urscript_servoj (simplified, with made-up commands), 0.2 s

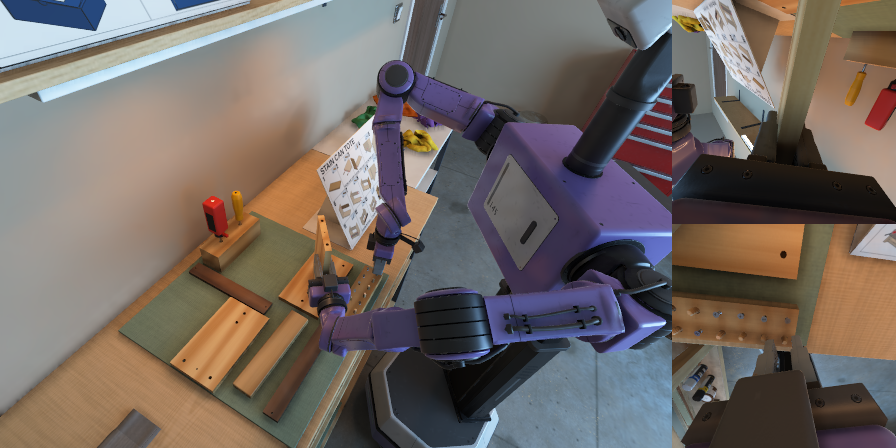R joints 107 31 40 127 -89 -58 126, 331 -132 78, 0 0 -100, -28 -96 0, 21. L joints 94 6 27 80 -116 75 -6, 502 -81 170, 10 -100 0, 99 10 1, 20. Torso joints 841. Base. Camera 577 497 874, -12 -71 -70, -99 8 9
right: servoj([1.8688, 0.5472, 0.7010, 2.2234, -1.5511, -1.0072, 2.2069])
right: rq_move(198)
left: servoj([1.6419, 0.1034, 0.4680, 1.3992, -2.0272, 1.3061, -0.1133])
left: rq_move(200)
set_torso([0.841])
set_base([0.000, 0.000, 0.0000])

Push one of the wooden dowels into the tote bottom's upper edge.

right: servoj([1.8386, 0.5320, 0.6935, 2.2061, -1.5859, -0.9929, 2.2228])
left: servoj([1.6351, 0.1017, 0.4673, 1.3933, -2.0270, 1.3052, -0.1145])
left: rq_move(251)
set_base([0.000, 0.000, 0.0002])
